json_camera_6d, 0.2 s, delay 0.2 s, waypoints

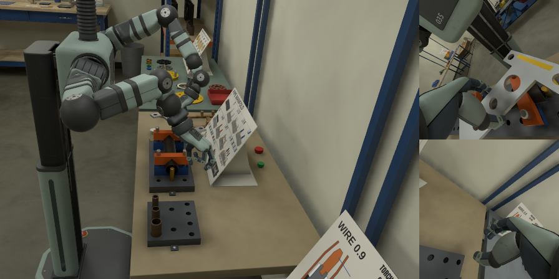R -32 72 1061, -8 88 46, 95 21 -22, 37, tips 13 14 104, 20 64 106, 6 64 106, -9 34 56. L -134 -77 1482, -8 88 47, 80 -22 55, 49, tips 12 -9 104, 20 -71 105, 5 -71 105, -8 -36 47. Base. Camera 808, 8 -88 -46
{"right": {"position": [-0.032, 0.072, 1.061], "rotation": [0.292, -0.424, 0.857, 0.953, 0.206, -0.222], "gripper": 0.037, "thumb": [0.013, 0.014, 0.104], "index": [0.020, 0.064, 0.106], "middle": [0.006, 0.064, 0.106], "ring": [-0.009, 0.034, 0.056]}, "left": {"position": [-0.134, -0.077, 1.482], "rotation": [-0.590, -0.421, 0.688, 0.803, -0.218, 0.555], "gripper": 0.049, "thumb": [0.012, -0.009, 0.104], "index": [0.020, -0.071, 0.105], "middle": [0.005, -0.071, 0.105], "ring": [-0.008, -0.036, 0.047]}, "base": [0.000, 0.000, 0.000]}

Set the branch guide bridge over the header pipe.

{"right": {"position": [-0.033, 0.072, 1.061], "rotation": [0.286, -0.427, 0.858, 0.955, 0.205, -0.217], "gripper": 0.038, "thumb": [0.012, 0.014, 0.104], "index": [0.020, 0.064, 0.106], "middle": [0.006, 0.064, 0.106], "ring": [-0.009, 0.034, 0.055]}, "left": {"position": [-0.150, -0.046, 1.447], "rotation": [-0.307, -0.471, 0.827, 0.948, -0.075, 0.309], "gripper": 0.035, "thumb": [0.015, -0.039, 0.098], "index": [0.019, -0.056, 0.104], "middle": [0.004, -0.055, 0.101], "ring": [-0.008, -0.035, 0.047]}, "base": [0.000, 0.000, 0.000]}
